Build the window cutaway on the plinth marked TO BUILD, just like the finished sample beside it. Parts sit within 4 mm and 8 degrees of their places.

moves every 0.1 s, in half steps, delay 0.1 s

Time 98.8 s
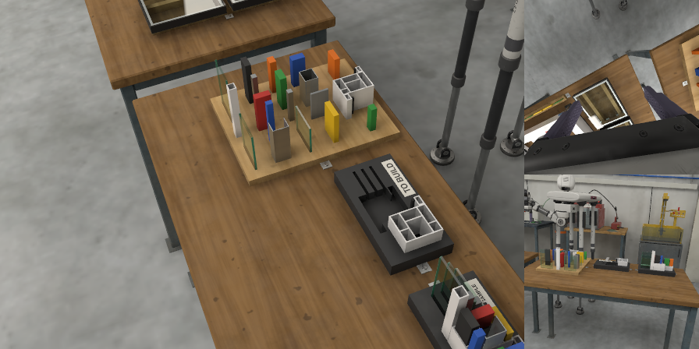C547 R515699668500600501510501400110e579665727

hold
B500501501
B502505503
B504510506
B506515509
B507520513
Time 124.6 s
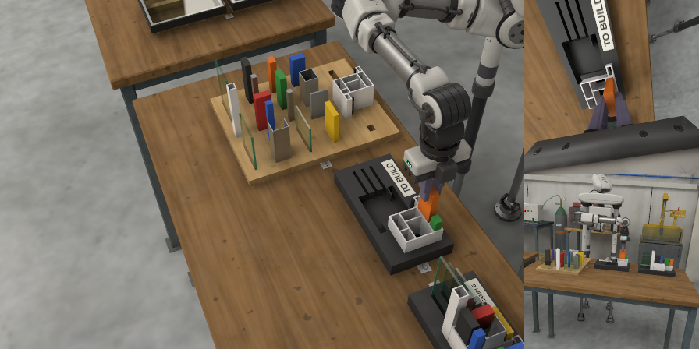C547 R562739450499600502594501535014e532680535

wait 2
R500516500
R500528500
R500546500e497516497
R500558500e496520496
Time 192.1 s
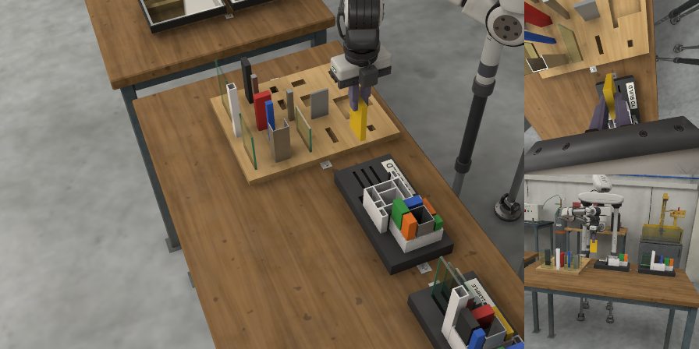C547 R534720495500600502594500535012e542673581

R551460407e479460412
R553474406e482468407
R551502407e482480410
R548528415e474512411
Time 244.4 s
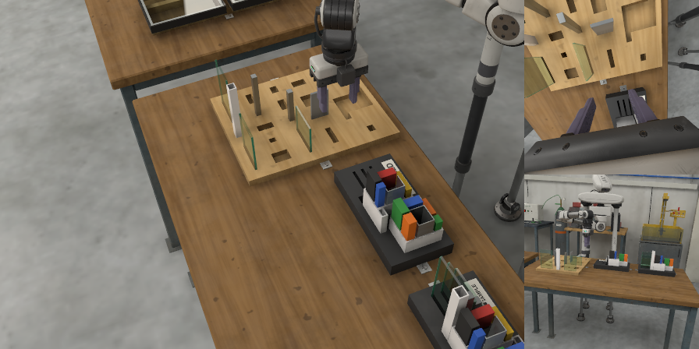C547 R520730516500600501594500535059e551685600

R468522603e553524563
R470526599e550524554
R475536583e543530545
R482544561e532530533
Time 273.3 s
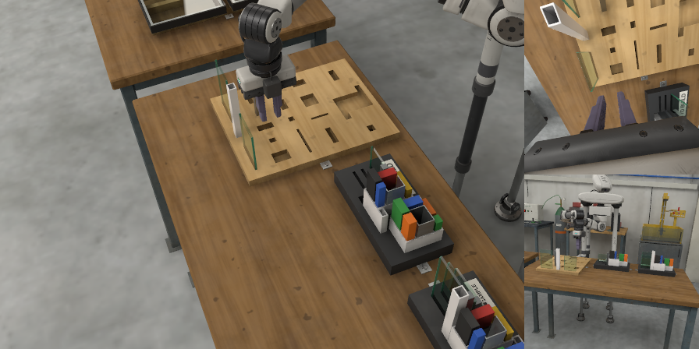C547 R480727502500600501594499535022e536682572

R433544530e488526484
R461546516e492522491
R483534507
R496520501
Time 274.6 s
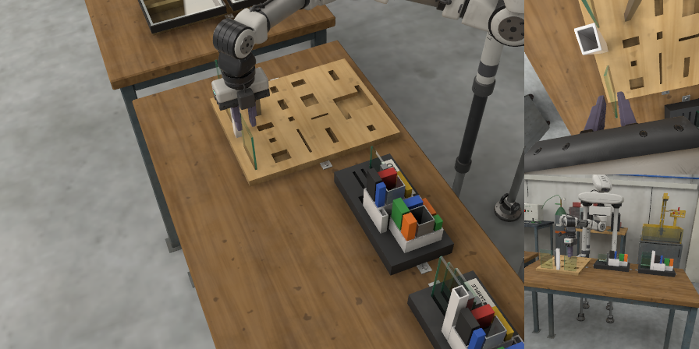C547 R471740506500600501594500535022e534689570

R500522500
R500510500
hold
hold
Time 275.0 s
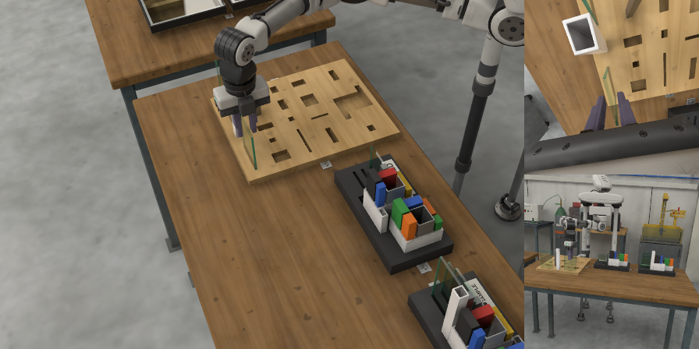C547 R471743506500600501594500535022e534691570

R500500500500500500478
hold
hold
hold
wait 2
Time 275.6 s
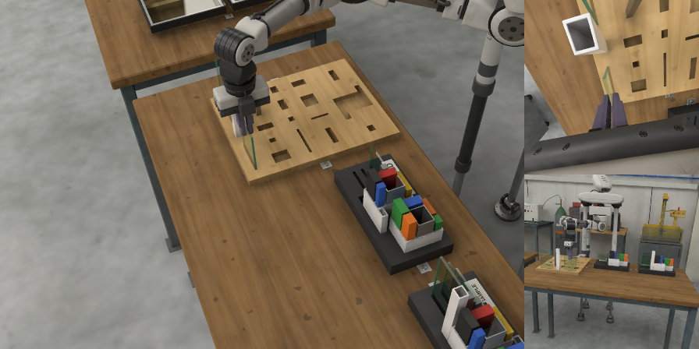C547 R471743506500600501594500535005e534691570

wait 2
R500488500
R503472500
R504446499e503466495
R513426497
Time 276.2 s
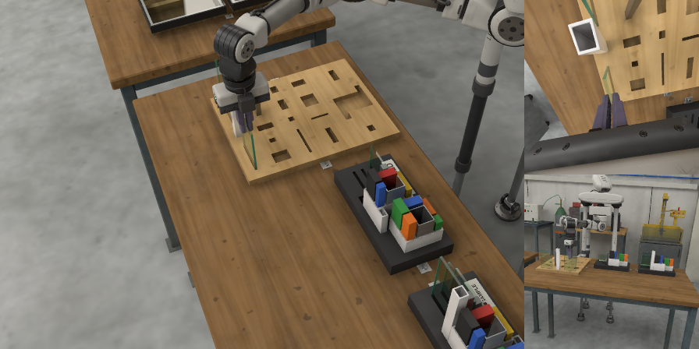C547 R471736506500600501594500535005e534688570

R539420484
R570430473499500499500
R593452466499500499500e516468524
R603472462e517476528
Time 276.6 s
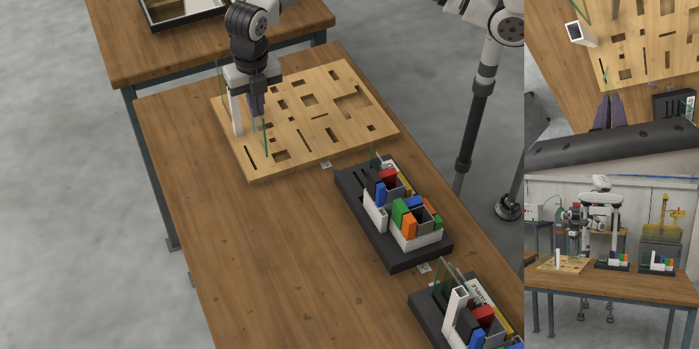C547 R486724501500600501594500535005e537681573

R607484459499500499500e514480522
R609486457497500497500e512484516
R610486459e509486510
R610486459497500497500e507486505
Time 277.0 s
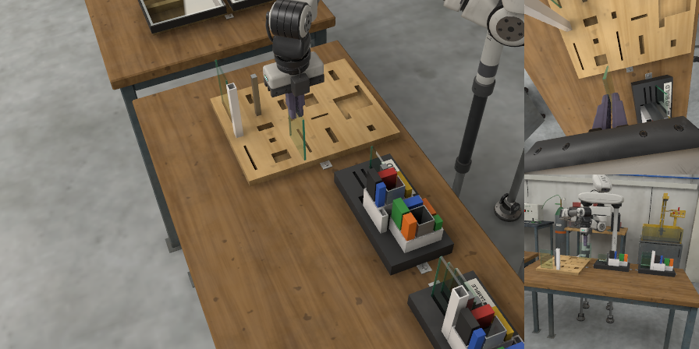C547 R507722493500600500594500535005e539677577

R609486457e504484499
R609492457496500498500e503484495
R605510458e499492490
R594530465e494502487
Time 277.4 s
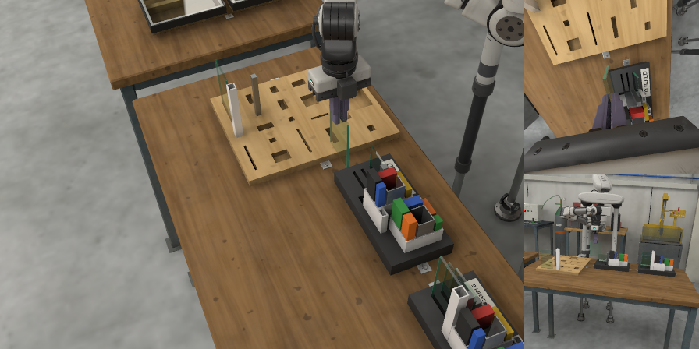C547 R526721486501600498594500535005e540674576

R571550472e489514488
R545560482e489520491
R522554491e492522497
R507538496e494516500
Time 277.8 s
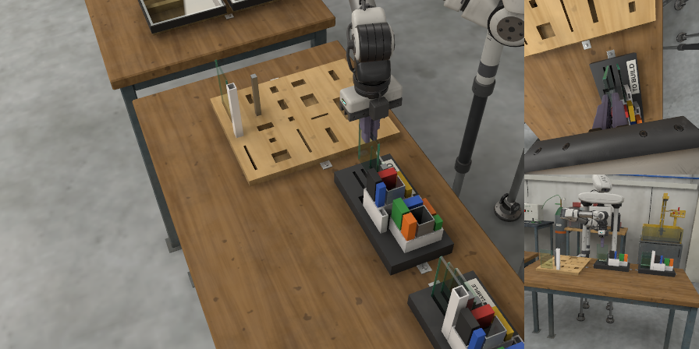C547 R537733482501600498594500535005e538677574

R500518500
R500506500
hold
hold
hold
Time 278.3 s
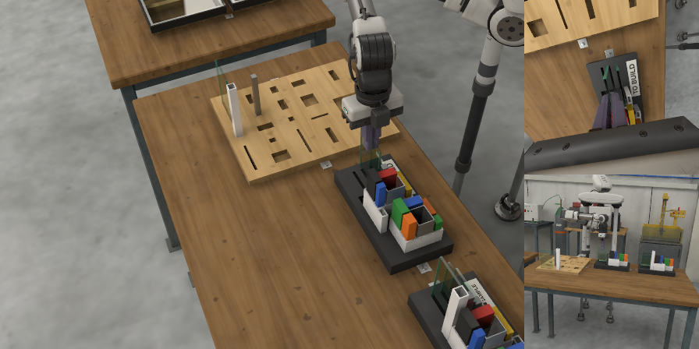C547 R537735482501600498594500535005e538678574

R503504497
R503508495
R503510495
R501508499
R503504503500500497500
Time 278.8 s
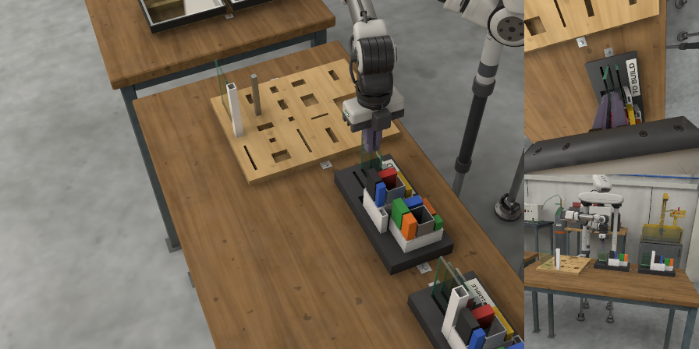C547 R537736481501600498594500535005e537679573

R504502502502500496500
R503504497503500497500
R504506496504500502500
R502508496504500502500
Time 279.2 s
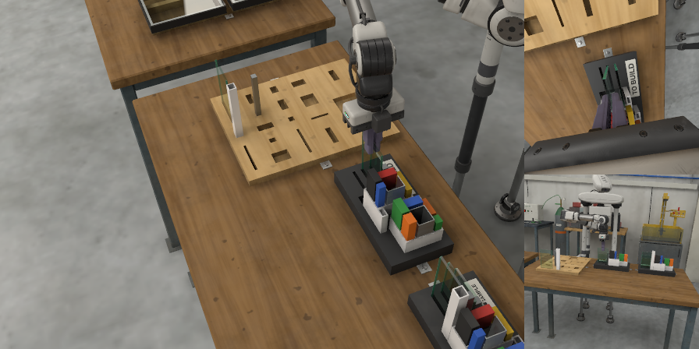C547 R538737481502600499594499535005e537679572

R500508497504500502500
hold
hold
hold
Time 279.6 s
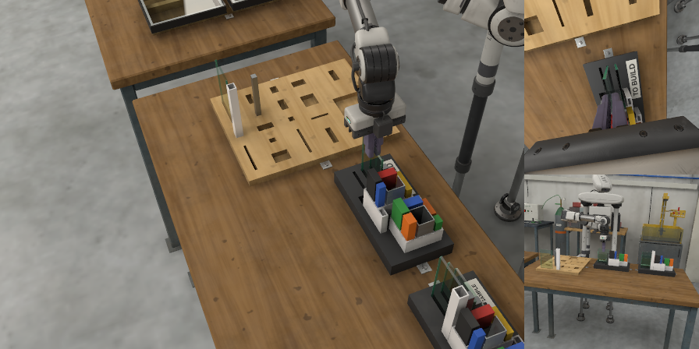C547 R538738480501600502594499535005e536679570

R500508500
R500516500
R500522500
R500520500
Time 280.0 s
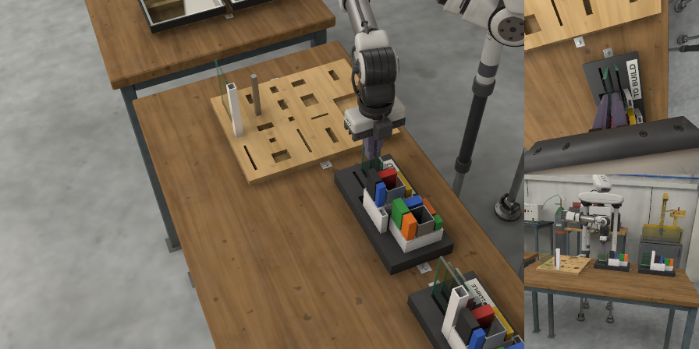C547 R538742480501600501594499535005e536680570

R501514501
hold
hold
hold
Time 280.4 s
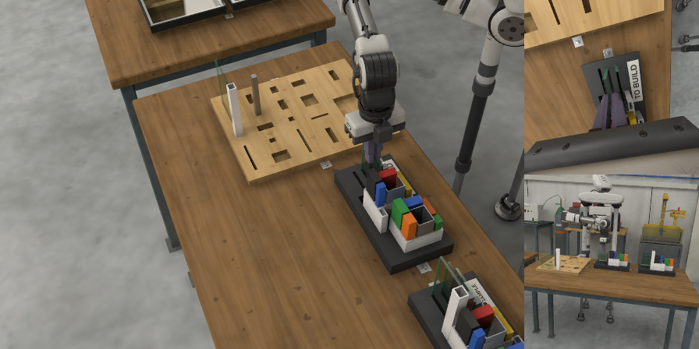C547 R538743480500600501594499535005e536681570

R500502500500500500510
hold
hold
hold
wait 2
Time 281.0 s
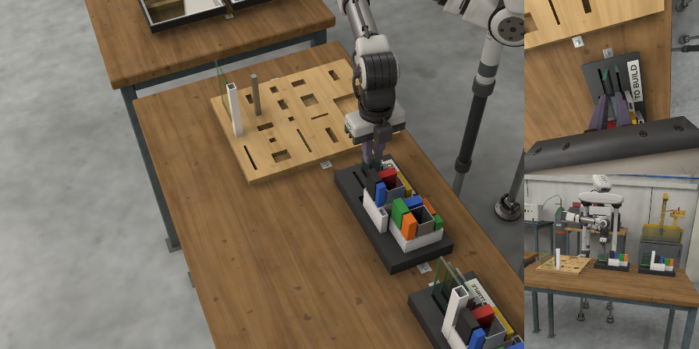C547 R538743480500600501594499535015e536681570

hold
hold
R500488500e504484499
R499474501500500500512e506480500
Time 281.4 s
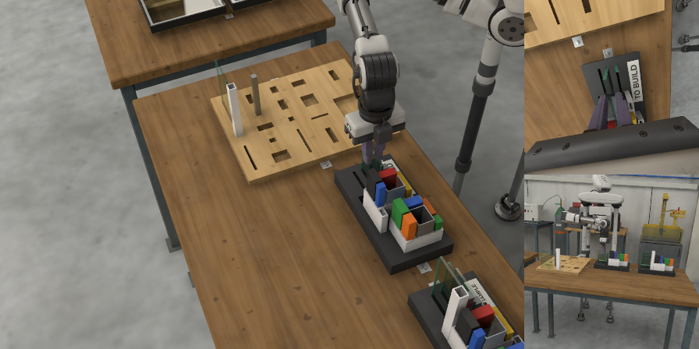C547 R538742480500600501594499535015e536680570

R491450508e509476508
R482436519e513478518
R459438541e520480538
R438454563e525490553
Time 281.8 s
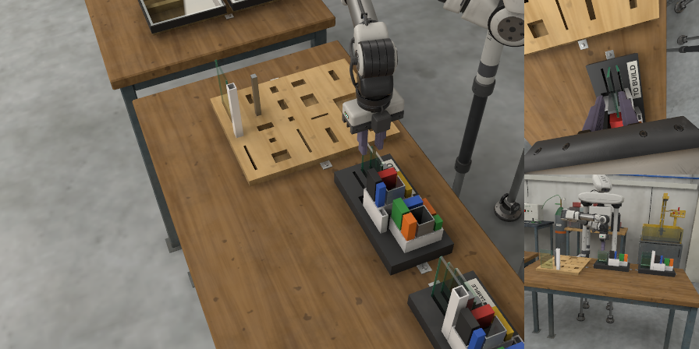C547 R535733483500600501594500535027e538676574

R424472577e526504560
R420484581e526510560
R420490581e524512551
R420490581e523512547
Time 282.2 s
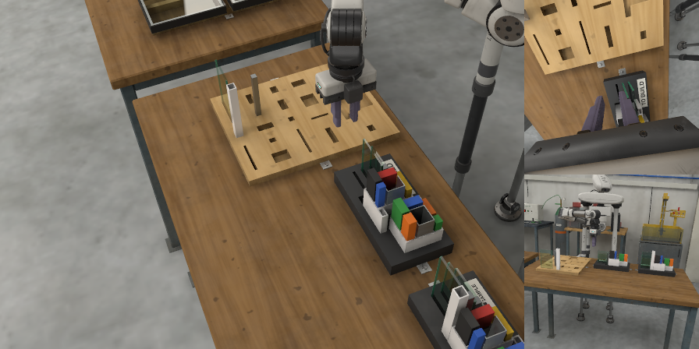C547 R518727500501600501594499535027e544677586

R420490581e522508540
R418490583501500501500
R418490583
R420490581e512506519
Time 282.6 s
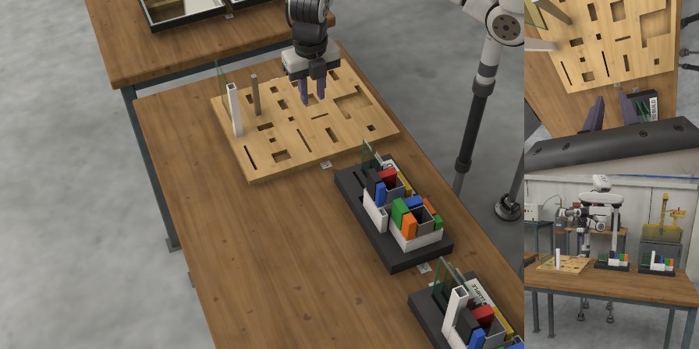C547 R502724516501600501594499535027e547680593

R420490581e510502515
R420492581e506502510
R420500581e502508506
R423510579e500510503
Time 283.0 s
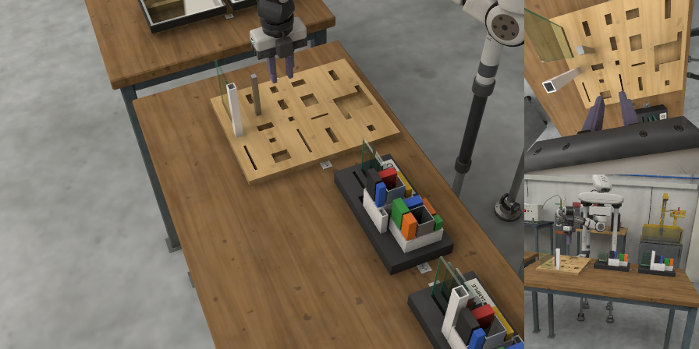C547 R486723532501600501594499535027e549681595

R433528567
R449542551
R471546528
R488534511
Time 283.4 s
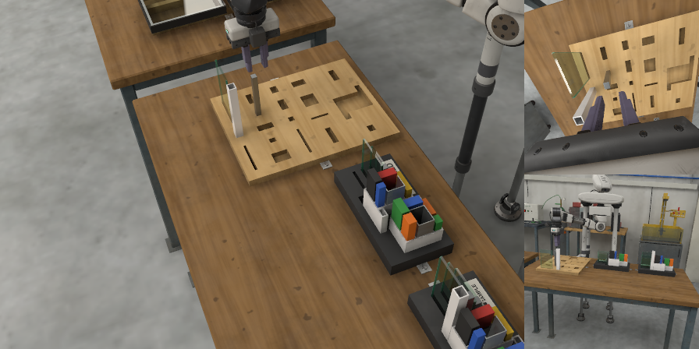C547 R475730543501600501594499535027e547685595

R499518501
R500506500
hold
hold
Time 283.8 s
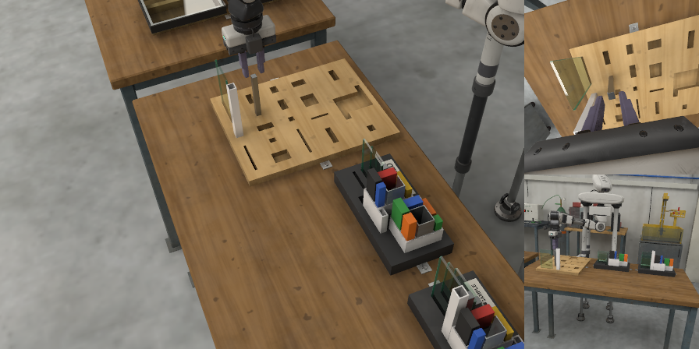C547 R475732544500600501594499535027e547687596

hold
R500506500
R500512500
R500520500
R500524500
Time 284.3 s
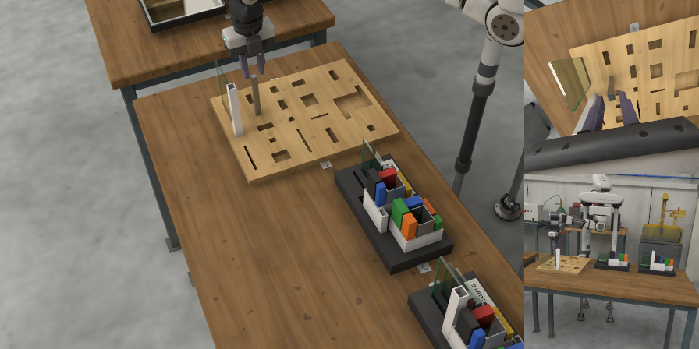C547 R475735544500600501594499535027e547688596

R500524500e499508501
R500516500e503502503
R500508500
hold
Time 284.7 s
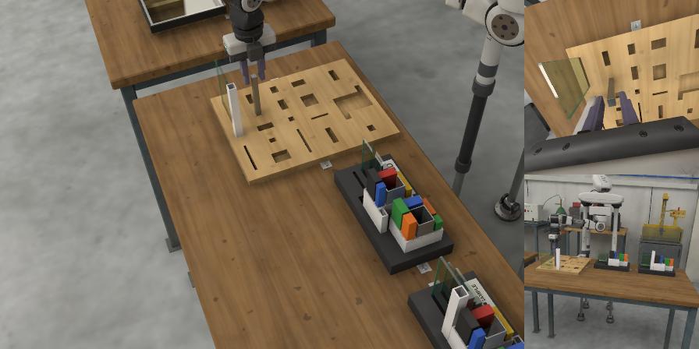C547 R475738544500600501594499535027e547689596

hold
R499500499500500500473
hold
hold
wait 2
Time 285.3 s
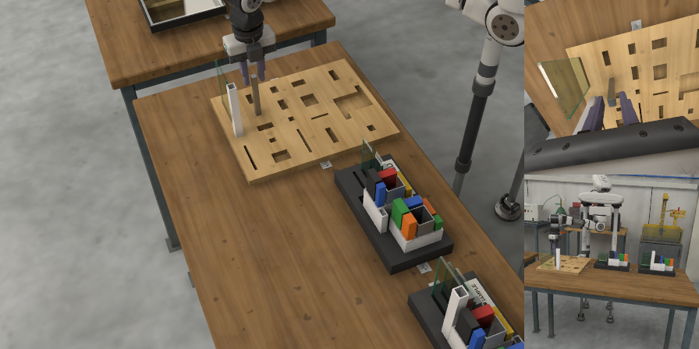C547 R474738543500600501594499535012e547689596

hold
hold
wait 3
R500488500
R501472499
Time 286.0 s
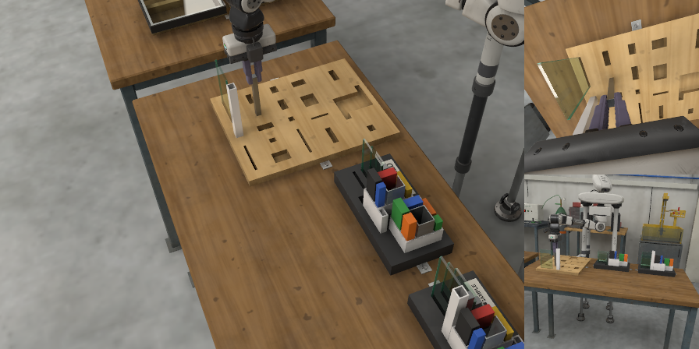C547 R474737543500600501594499535012e547689596

R503446497
R510430491e505460493
R529424469
R547432445
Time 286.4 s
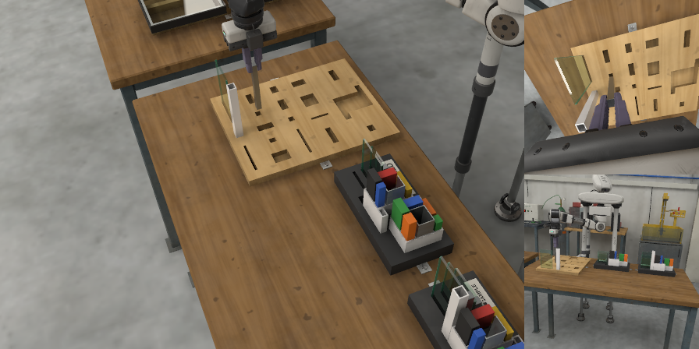C547 R478723539500600501594499535012e548682595

R561446427500500500500
R569458421e502468487
R572462418
R573462417
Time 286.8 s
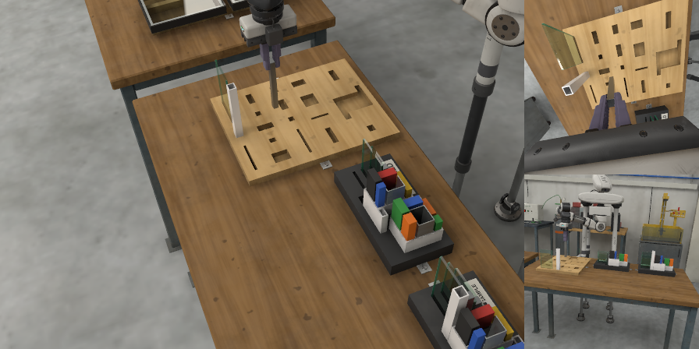C547 R492714524500600502594500535012e548676592

R572464415e493472474
R570466417e493468471
R570464417e491470465
R572464418e490472461
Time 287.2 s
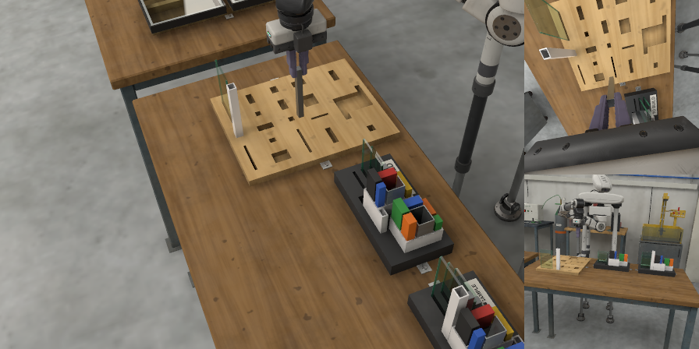C547 R507707507499600502594500535012e547670586

R572464418e490468455
R572464418e492466451
R572464415e491468447
R572468415e492468443
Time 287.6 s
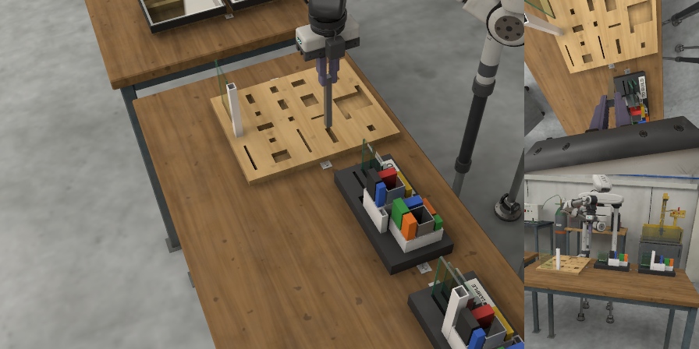C547 R521700490499600502594500535011e545663576

R573482417e480490438
R572504418e471512437
R563538426
R551568439
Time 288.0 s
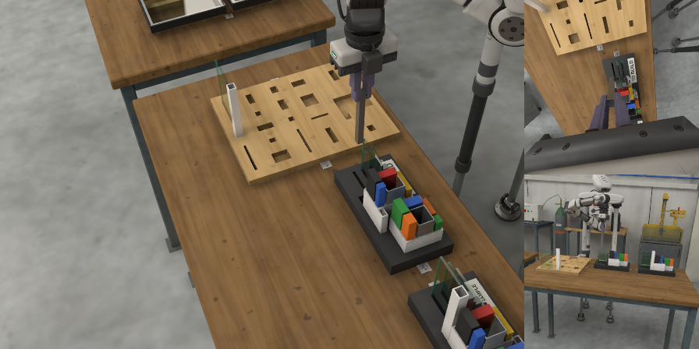C547 R535703475499600502594500535011e540663564

R531590462
R514600485e483538499
R501594499e487538509
R499580501e490532509
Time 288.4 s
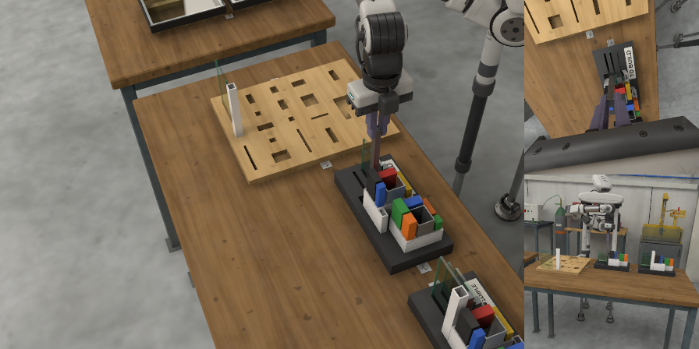C547 R537722472499600502594500535011e536670561

R500558500e491526505
R500540500e496516504
R500520500
hold
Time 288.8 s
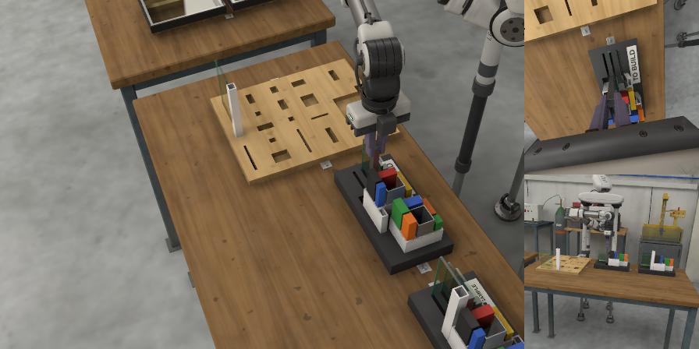C547 R537730472500600501594500535011e535674562

hold
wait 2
R502502496
R505506493
R503510495
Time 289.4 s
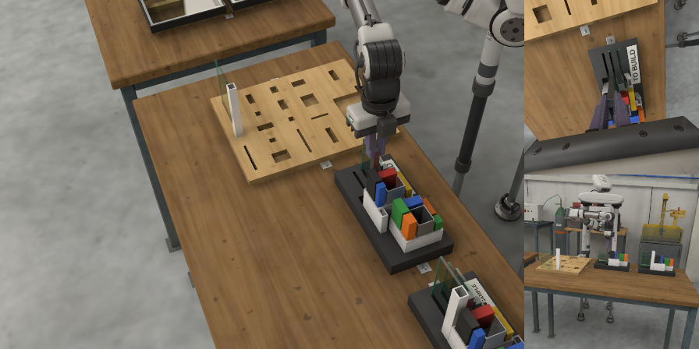C547 R538730471499600502594500535011e535675561

R501512499
R500512500
R500512500
R500508500
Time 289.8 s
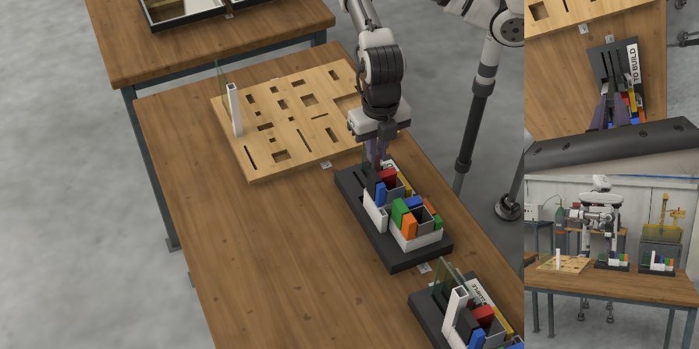C547 R538732471499600501594500535011e535676561

hold
hold
R501508501
R501516501
R501522501
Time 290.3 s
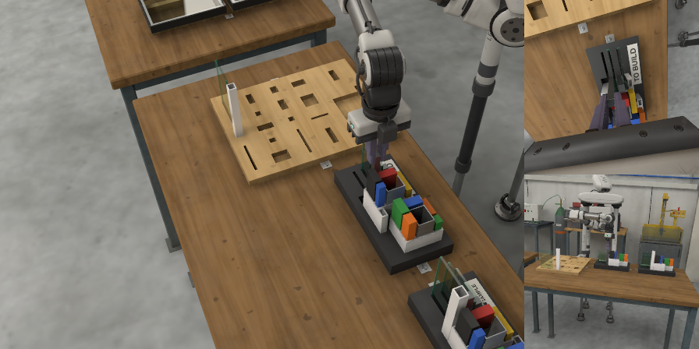C547 R538734471499600501594500535011e534677561

R501522501
hold
R500506500
hold
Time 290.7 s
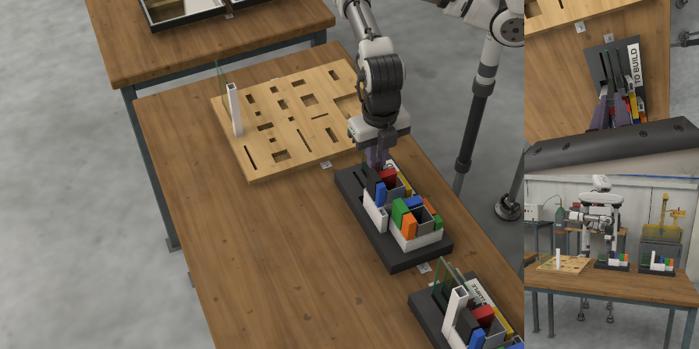C547 R538737471499600501594500535011e534678561

hold
R500502500499500501510
hold
R500502500500500500500
hold
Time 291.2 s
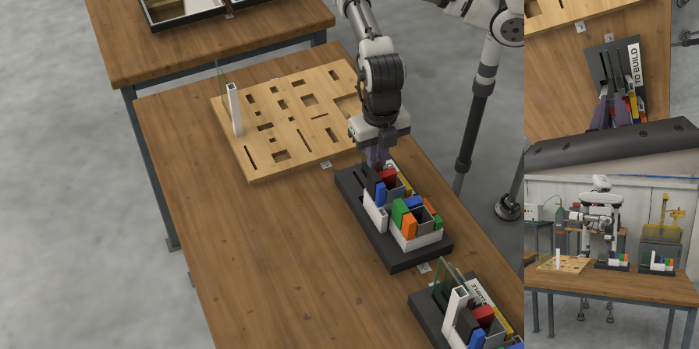C547 R538737471499600501594501535011e534678562

hold
hold
hold
hold
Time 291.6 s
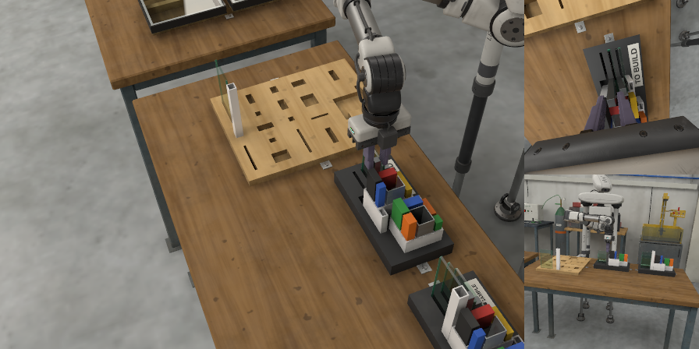C547 R538737471499600501594500535021e534678561

R500490500
R499476501e505482503
R493452507e509472508
R482436516e512472516
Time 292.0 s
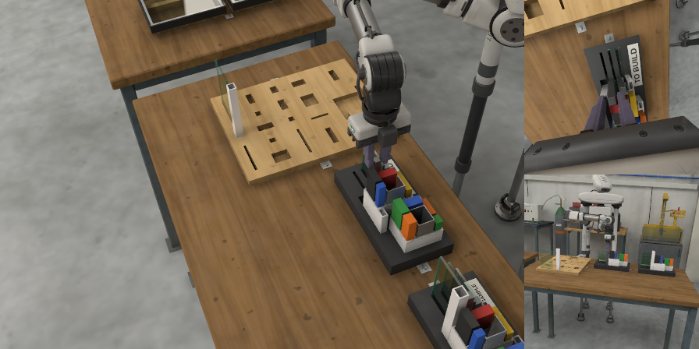C547 R538734471499600501594500535021e535676562

R458438537e515482535
R434454558e518492554
R419474574e519504564
R416488577e516512558
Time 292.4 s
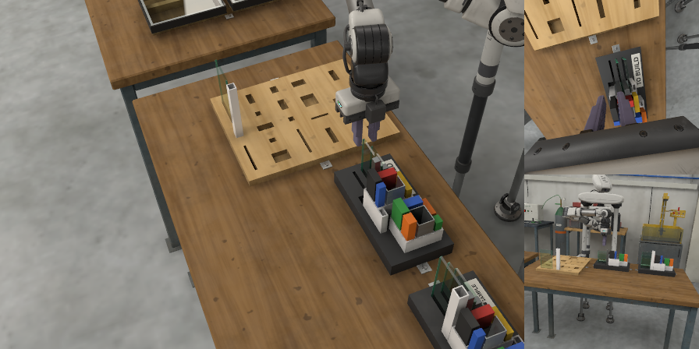C547 R527722482500600501594500535021e538674571

R416494577e516514555
R416496577e517512549
R414496578e516512542
R414496578e514510533
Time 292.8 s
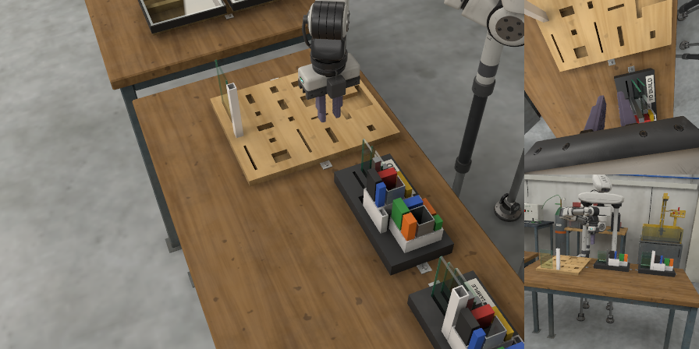C547 R509721497500600501594500535021e541676581

R416494577e512510529
R416494577e510508523
R416496577e506510516
R416496577e504506510
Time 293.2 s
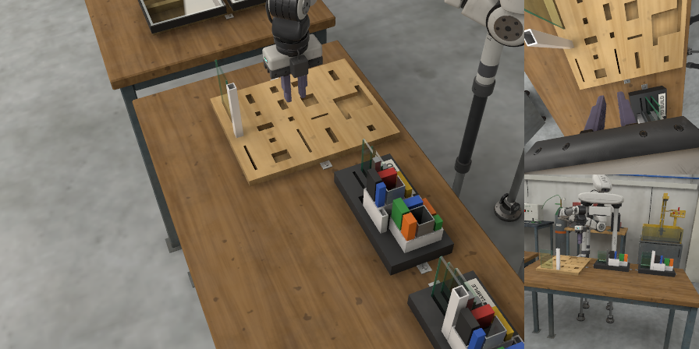C547 R492720513500600501594499535021e543678586

R416498577e501504504
R416496577
R416496577
R416498577
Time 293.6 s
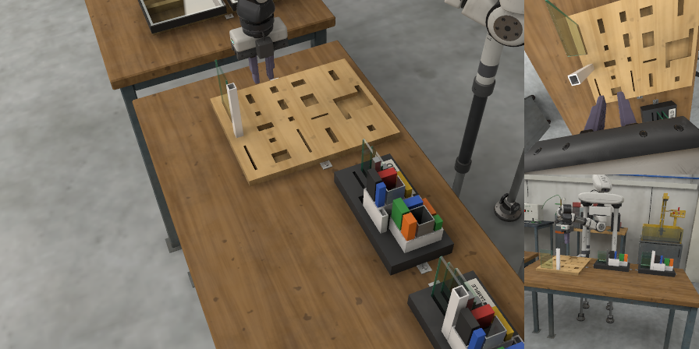C547 R477719526500600501594499535021e543680586

R416504577e486504478
R419512574e482504471
R431528561e485510474
R448544546
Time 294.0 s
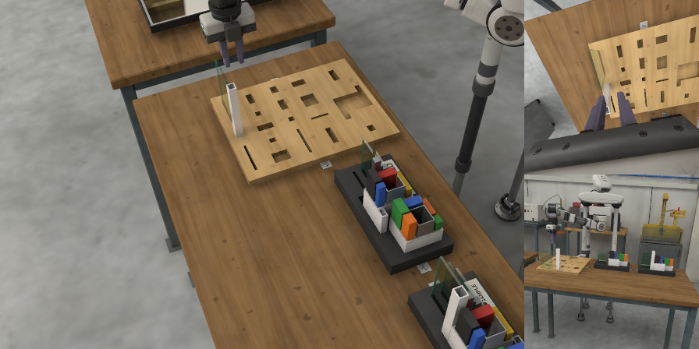C547 R459721543500600501594499535021e539682580

R469544525501500501500
R485536510
R497518500
hold
